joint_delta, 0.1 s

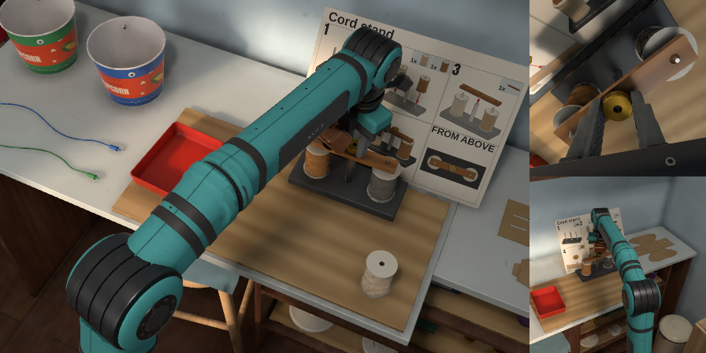R joints -6 11 81 0 87 -169, 773 71 144, 0 0 -100, -9 -100 0, 28. Camera 73 -390 1123, 42 43 -80, 72 -70 1

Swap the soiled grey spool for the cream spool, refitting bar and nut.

R500500500500500500511
